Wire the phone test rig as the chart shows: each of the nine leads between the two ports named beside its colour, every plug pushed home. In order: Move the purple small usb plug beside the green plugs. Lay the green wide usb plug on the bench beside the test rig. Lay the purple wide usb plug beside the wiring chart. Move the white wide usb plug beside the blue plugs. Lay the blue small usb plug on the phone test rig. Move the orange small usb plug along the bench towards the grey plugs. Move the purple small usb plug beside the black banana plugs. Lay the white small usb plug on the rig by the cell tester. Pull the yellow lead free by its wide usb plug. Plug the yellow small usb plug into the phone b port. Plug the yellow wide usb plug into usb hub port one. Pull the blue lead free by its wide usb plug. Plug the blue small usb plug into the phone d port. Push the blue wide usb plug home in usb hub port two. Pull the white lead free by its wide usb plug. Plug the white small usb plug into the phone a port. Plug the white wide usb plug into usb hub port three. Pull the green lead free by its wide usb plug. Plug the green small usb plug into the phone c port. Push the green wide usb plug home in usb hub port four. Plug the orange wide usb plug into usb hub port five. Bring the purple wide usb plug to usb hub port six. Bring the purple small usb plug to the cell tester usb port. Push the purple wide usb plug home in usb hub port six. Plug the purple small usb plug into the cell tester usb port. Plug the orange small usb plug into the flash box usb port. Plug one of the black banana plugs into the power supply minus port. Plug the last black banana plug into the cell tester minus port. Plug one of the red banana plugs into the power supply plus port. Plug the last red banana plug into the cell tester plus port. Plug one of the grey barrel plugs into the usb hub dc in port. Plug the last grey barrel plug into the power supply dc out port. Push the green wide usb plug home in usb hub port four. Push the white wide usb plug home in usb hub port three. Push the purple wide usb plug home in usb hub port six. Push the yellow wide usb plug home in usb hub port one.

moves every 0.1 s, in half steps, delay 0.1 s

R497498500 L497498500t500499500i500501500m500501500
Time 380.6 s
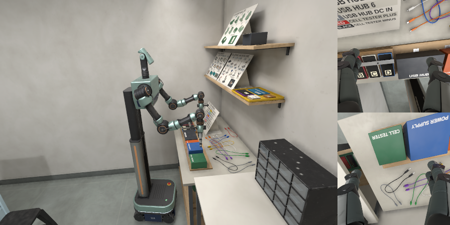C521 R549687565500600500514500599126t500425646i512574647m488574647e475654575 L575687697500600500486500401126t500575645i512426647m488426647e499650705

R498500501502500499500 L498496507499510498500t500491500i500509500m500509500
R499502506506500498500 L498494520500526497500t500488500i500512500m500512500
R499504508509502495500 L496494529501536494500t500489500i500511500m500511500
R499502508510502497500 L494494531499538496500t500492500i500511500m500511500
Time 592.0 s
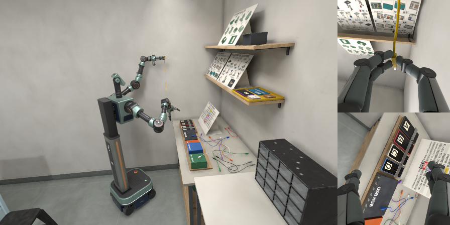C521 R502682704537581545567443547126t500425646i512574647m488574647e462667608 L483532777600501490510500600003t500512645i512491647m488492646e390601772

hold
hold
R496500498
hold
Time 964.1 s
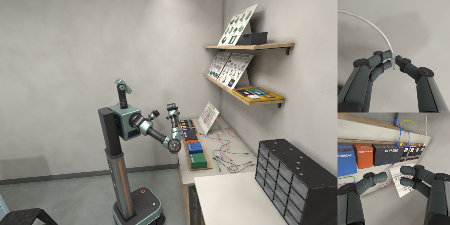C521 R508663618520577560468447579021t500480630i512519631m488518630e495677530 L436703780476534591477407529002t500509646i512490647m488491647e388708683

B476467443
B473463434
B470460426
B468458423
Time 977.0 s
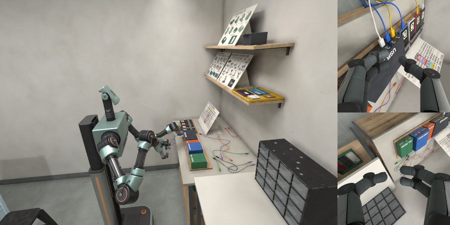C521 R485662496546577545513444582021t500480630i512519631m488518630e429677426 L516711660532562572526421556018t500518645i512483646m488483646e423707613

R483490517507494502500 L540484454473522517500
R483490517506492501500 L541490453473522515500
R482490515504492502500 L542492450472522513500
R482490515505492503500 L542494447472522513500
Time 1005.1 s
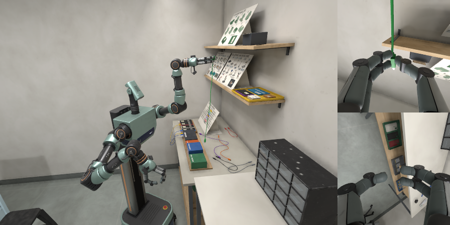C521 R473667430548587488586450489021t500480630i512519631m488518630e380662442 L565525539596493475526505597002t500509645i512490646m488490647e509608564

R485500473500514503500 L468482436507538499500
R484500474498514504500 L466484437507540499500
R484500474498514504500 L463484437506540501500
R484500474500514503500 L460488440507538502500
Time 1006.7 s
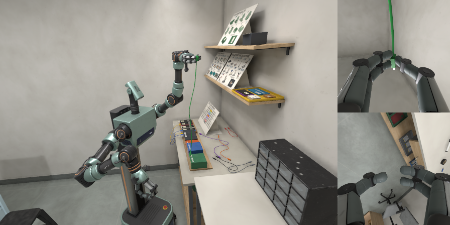C521 R461668408535589472580456459021t500480630i512519631m488518630e374655442 L533520491533504406594498533003t500510645i512490646m488490647e503593569

R492496494 L483498488498512501500
R493498498498504501500 L486498493498510501500
R494498499 L490498498498506501500
L496498501
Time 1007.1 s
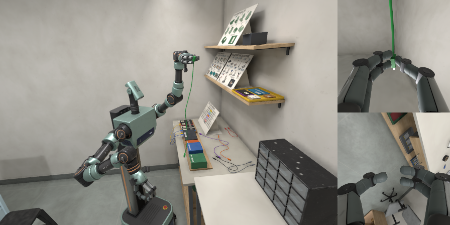C521 R460668406533590471579456457021t500480630i512519631m488518630e374654442 L529520488524503403597500524003t500510645i512490646m488490647e503592570

L497498503500502500500
hold
hold
hold
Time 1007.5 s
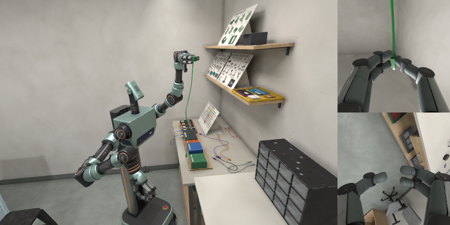C521 R460668406533590470579456457021t500480630i512519631m488518630e374654442 L528520487523503403597500523003t500510645i512490646m488490647e503592570

hold
R498498504
R498498507
hold
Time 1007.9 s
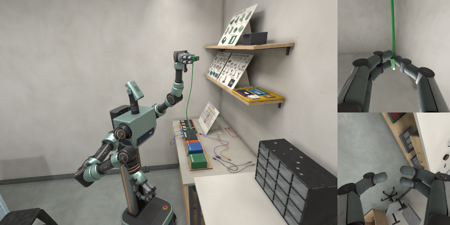C521 R460668406533590470579456457021t500480630i512519631m488518630e374654442 L528520487523503403597500523003t500510645i512490646m488490647e503592570

hold
hold
hold
hold
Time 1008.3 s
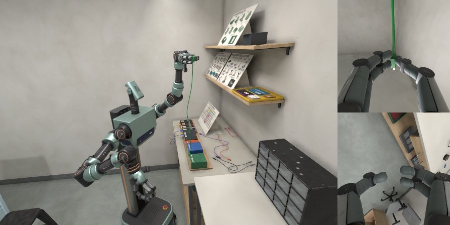C521 R460668406533590470579456457021t500480630i512519631m488518630e373654442 L528520487523503403597500523003t500510645i512490646m488490647e503592570

hold
B499502503
B496508516
L499498508 B491516533
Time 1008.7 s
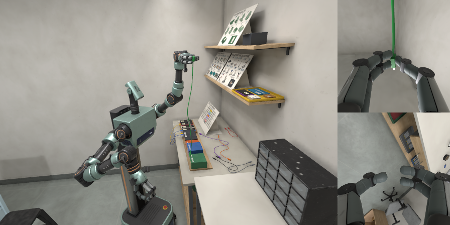C521 R460668406533590470579456457021t500480630i512519631m488518630e374654442 L529520487523503403597500523003t500510645i512490646m488490647e503592570

B488521543
B488521543
B492516532
hold
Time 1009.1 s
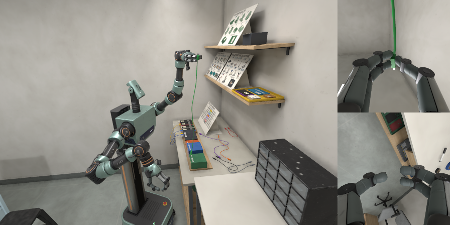C521 R479667422536589474583456466021t500480630i512519631m488518630e389654447 L538519511533503406594500534003t500510645i512490646m488490647e503592589

B499501503
B500499502
B499501504
B499503506
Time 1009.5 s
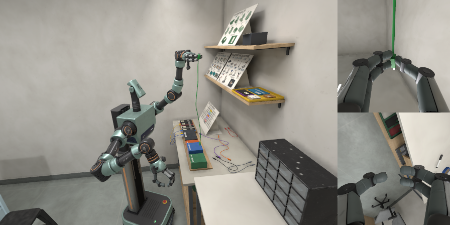C521 R483668425537590475584457468021t500480630i512519631m488518630e393654449 L539520514536504407593500536003t500510645i512490646m488490647e502592593

R500490516 B498505508
B497505510
B497506511
B497506512
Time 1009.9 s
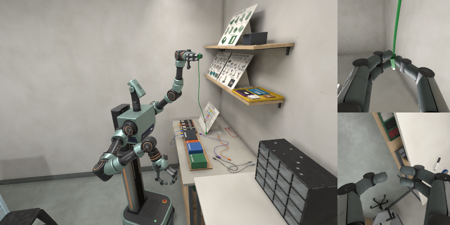C521 R487667429537589476585456470021t500480630i512519631m488518630e396654450 L542519521538503408592500538003t500510645i512490646m488490647e503592597

B497507513
B496507515
B496508516
B495508517
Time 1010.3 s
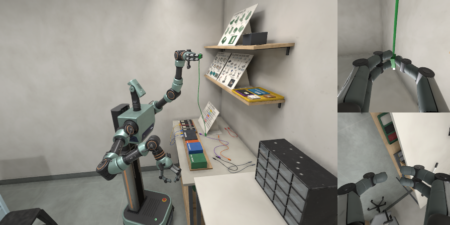C521 R492668434538590478586457473021t500480630i512519631m488518630e401654453 L543520527542503409591500542003t500510645i512490646m488490647e502592603

B495508517
B495508517
B496509518
B496509518
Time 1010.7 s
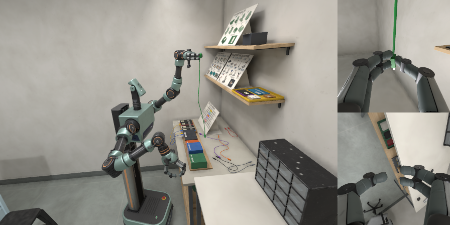C521 R499668443539590479587456478021t500480630i512519631m488518630e407654456 L546519539546503411589500546003t500510645i512490646m488490647e500592612

B495509518
B495509518
B495509518
B496508517
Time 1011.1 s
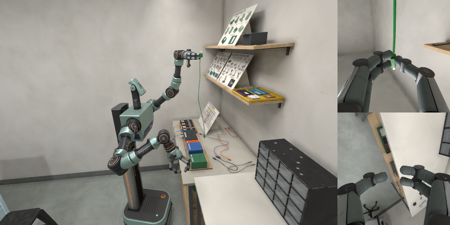C521 R507668452540590481588457482021t500480630i512519631m488518630e414654460 L548520550551503414586500551003t500510645i512490646m488490647e498592621

B496508516
B496507515
B496507514
B497506514
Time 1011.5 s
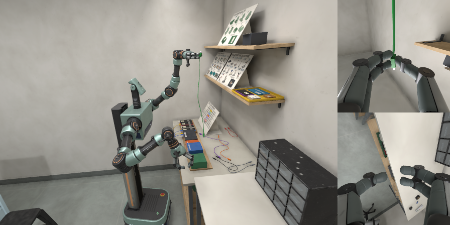C521 R513668460541590483589456486021t500480630i512519631m488518630e419654464 L549520560555503416584500555003t500510645i512490646m488490647e496592628

B497506512
B497505511
B498505509
B498504507
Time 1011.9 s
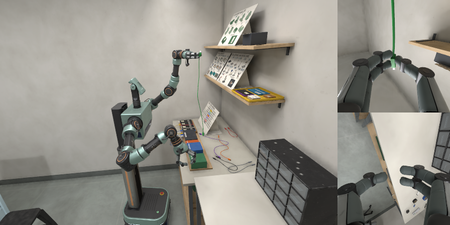C521 R517668467542590485589456490021t500480630i512519631m488518630e423654467 L550520568558503418582500558003t500510645i512490646m488490647e495592634

B499503505
B499502504
hold
hold
